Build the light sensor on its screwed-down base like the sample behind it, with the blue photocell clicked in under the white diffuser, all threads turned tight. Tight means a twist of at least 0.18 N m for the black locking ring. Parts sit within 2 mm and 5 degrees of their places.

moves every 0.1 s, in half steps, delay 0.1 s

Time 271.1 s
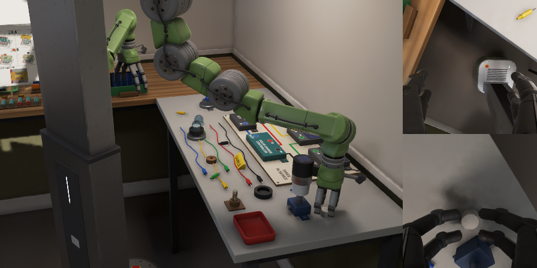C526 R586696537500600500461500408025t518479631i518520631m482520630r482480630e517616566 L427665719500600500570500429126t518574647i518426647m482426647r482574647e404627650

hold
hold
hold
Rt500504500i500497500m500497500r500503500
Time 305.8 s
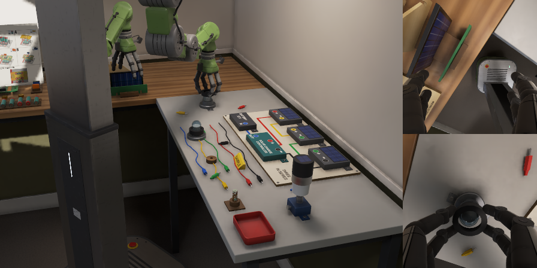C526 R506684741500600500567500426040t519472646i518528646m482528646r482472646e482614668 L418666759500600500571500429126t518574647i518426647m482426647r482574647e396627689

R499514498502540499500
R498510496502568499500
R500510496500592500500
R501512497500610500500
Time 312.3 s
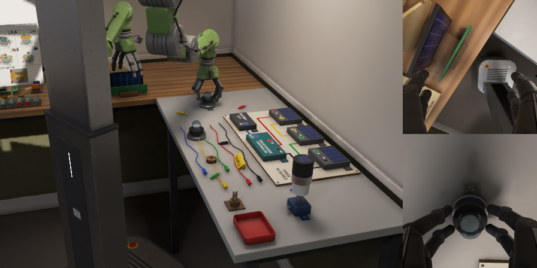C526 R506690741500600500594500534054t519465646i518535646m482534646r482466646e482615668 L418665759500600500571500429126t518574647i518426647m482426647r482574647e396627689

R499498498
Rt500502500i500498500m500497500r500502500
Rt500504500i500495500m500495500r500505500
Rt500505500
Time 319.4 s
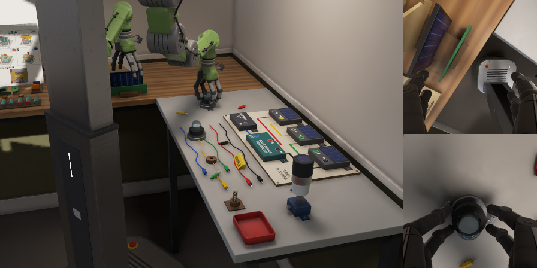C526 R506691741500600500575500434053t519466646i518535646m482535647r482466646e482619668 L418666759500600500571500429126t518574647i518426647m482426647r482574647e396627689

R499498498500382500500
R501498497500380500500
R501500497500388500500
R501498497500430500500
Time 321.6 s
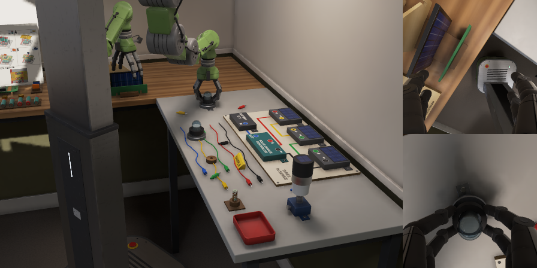C526 R506691741500600500600500493041t518471646i518528646m482527646r482473646e482618668 L418665759500600500571500429126t518574647i518426647m482426647r482574647e396627689

R501498497500614500500
R501498497500614500500
R502498499500614500500
R502498499502616499500
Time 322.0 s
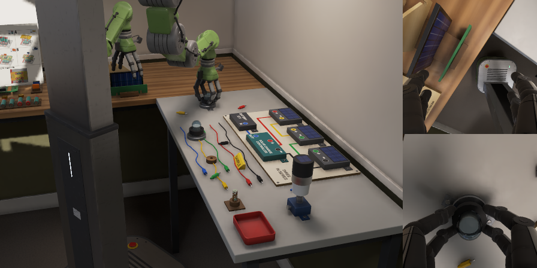C526 R506691741500600500562500422041t518471646i518528646m482527646r482473646e482619668 L418666759500600500571500429126t518574647i518426647m482426647r482574647e396627689

R501498497502616499500
R501498497500614500500
R502498499500614500500
R503498496500614500500
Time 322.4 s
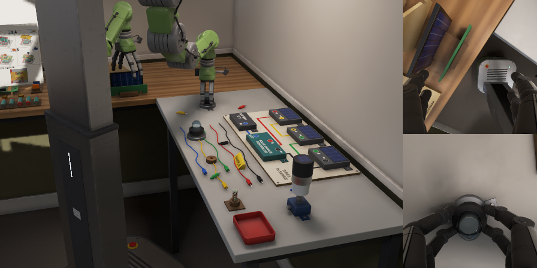C526 R505691741500600500484500401041t518471646i518528646m482526646r482473646e482621668 L418666759500600500571500429126t518574647i518426647m482426647r482574647e396627689

R503498496502616499500
R503498496500616500500
R503498496500614500500
R503498496500614500500
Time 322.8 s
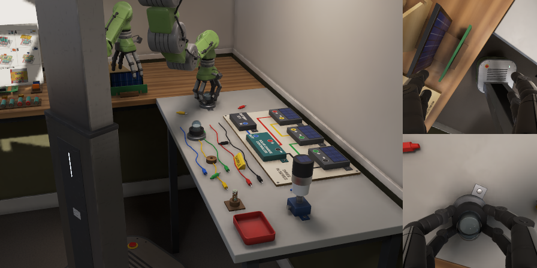C526 R505691741500600500416500445041t518471646i518528646m482527646r482473646e482622668 L418666759500600500571500429126t518574647i518426647m482426647r482574647e396627689

R502498495500616500500
R502498495500616500500
R502498495500614500500
R502498495502614499500
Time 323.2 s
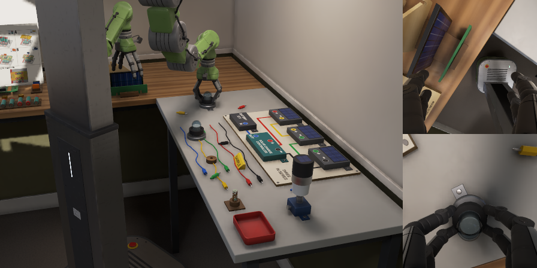C526 R506691741500600500403500525041t518471646i518528646m482527646r482473646e482623668 L418666759500600500571500429126t518574647i518426647m482426647r482574647e396627689

R499498494500614500500
R499498494500616500500
R500498496500616500500
R499498494500608500500
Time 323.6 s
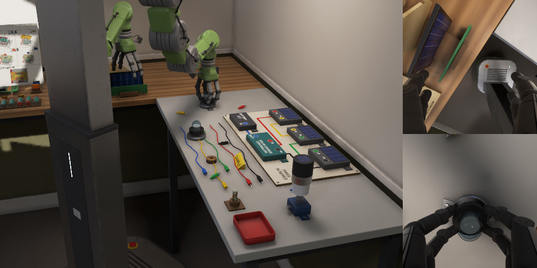C526 R506691741500600500453500588041t518471646i518528646m482527646r482473646e482624667 L418666759500600500571500429126t518574647i518426647m482426647r482574647e396627689

R499498494500568500500
R500498496500526500500
hold
hold
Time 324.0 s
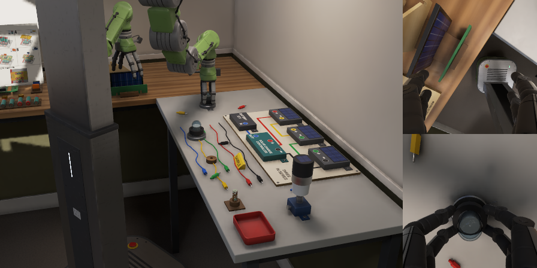C526 R506691741500600500491500600041t518471646i518528646m482527646r482473646e482625667 L418666759500600500571500429126t518574647i518426647m482426647r482574647e396627689

R498498496500498500500t500506499i500491498m500490498r500509498
R498498496500496500500t500502499i500497499m500496499r500503499
R498496496t500499500i500501500m500501500r500499500
R498490496500500500500t500499500i500501500m500501500r500499500
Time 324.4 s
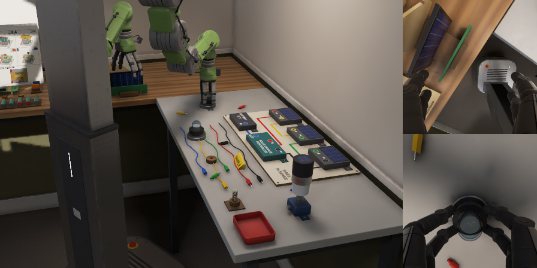C526 R506691741500600500489500599043t518470646i518529646m482528647r482473646e482625667 L418666759500600500571500429126t518574647i518426647m482426647r482574647e396627689

R498474496t500498500i500501500m500501500r500498500
R498452496t500497500i500501500m500502500r500498500
R499432498t500494500i500505500m500506500r500493500
R501422497t500493500i500508500m500509500r500491500
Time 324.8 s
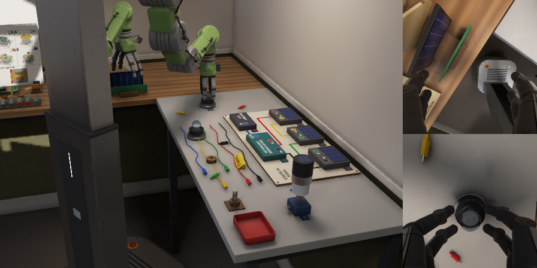C526 R506684741500600500489500599047t518468646i518531646m482530647r482470646e482624667 L418665759500600500571500429126t518574647i518426647m482426647r482574647e396627689

R501418497r500492500
R501422497
R499436498
R499452498
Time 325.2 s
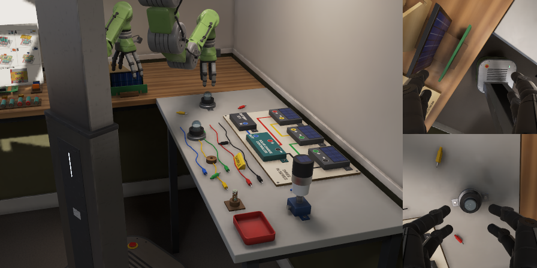C526 R506668741500600501489499599060t518462646i518538646m482538647r482462646e482621668 L418666759500600500571500429126t518574647i518426647m482426647r482574647e396627689

R499474498
hold
hold
hold
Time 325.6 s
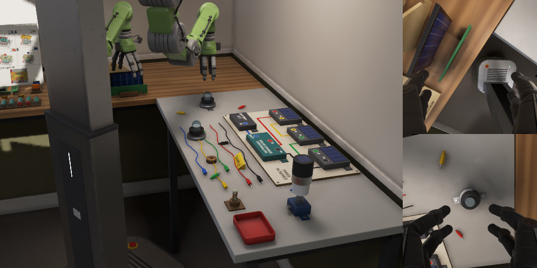C526 R506663741500600500489500599061t518462646i518538646m482538647r482462646e482619669 L418665759500600500571500429126t518574647i518426647m482426647r482574647e396627689

hold
hold
R502500495
hold
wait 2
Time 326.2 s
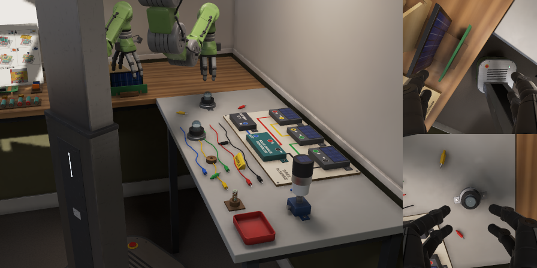C526 R506664741500600500489500599061t518462646i518538646m482538647r482462646e482619669 L418665759500600500571500429126t518574647i518426647m482426647r482574647e396627689

hold
hold
hold
hold
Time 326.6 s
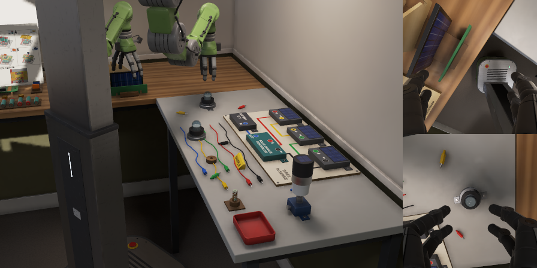C526 R506664741500600500489500599061t518462646i518538646m482538647r482462646e482619669 L418666759500600500571500429126t518574647i518426647m482426647r482574647e396627689

hold
hold
hold
hold
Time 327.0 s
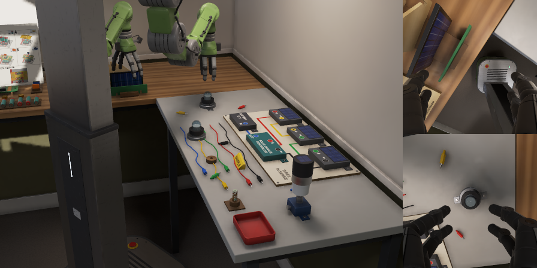C526 R506664741500600500489500599061t518462646i518538646m482538647r482462646e482619669 L418666759500600500571500429126t518574647i518426647m482426647r482574647e396627689

done
